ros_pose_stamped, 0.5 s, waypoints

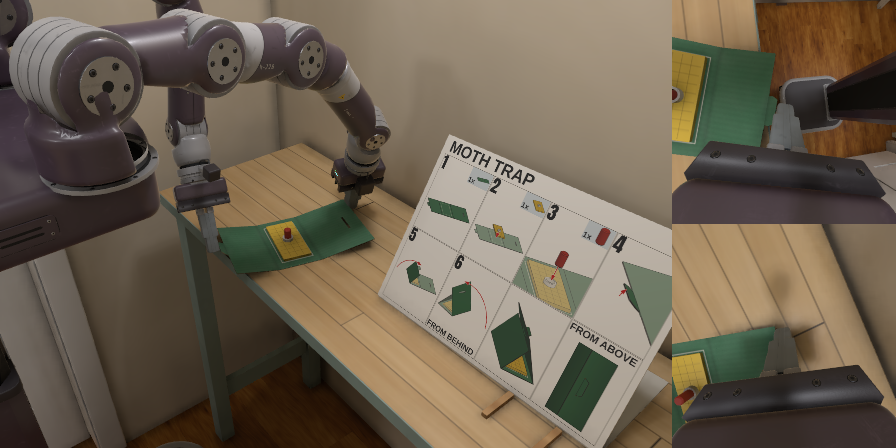R 594 0 26, 13 38 -92, 96 -28 1, 0. L 284 36 29, -15 -49 -86, -96 28 0, 0. Base. Camera -108 -844 695, 51 66 -55, 78 -62 -1
right_pose: {position: {x: 0.5939, y: 0.0004, z: 0.0259}, orientation: {x: -0.784, y: -0.587, z: -0.167, w: 0.116}}
right_gripper: {position: 0.0000}
left_pose: {position: {x: 0.2837, y: 0.0360, z: 0.0286}, orientation: {x: 0.579, y: -0.770, z: 0.159, w: 0.215}}
left_gripper: {position: 0.0000}
base: {forward: 0.0000, left: 0.0000, turn_left: 0.000}

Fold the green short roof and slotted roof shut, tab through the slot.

right_pose: {position: {x: 0.5944, y: 0.0011, z: 0.0259}, orientation: {x: -0.784, y: -0.587, z: -0.167, w: 0.116}}
right_gripper: {position: 0.0001}
left_pose: {position: {x: 0.3062, y: 0.0721, z: 0.0234}, orientation: {x: 0.580, y: -0.770, z: 0.159, w: 0.214}}
base: {forward: -0.0001, left: -0.0001, turn_left: 0.000}
